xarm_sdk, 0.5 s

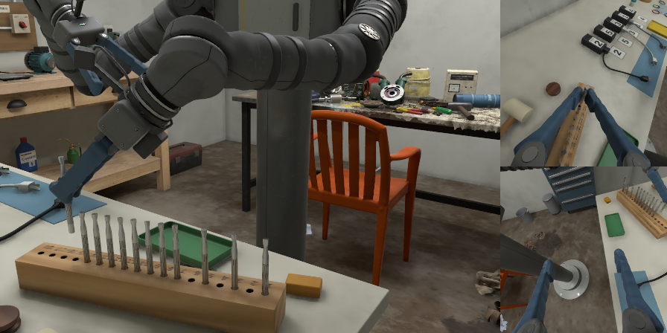R 386 -238 252, 5 75 -66, 98 -16 -12, 124. L 745 -73 154, 19 -70 -69, -97 -26 0, 6. Camera 1197 368 367, -89 -35 -30, -36 93 0
right.set_servo_cartesian([386.3, -238.5, 251.6, -170.1, -47.6, 73.2])
right.set_gripper_position(850)
left.set_servo_cartesian([744.6, -73.3, 153.9, 179.7, -46.6, -74.6])
left.set_gripper_position(44)

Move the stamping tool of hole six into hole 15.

right.set_servo_cartesian([386.3, -238.5, 251.6, -170.1, -47.7, 73.2])
left.set_servo_cartesian([744.4, -73.6, 119.0, 179.9, -46.6, -74.6])
left.set_gripper_position(0)
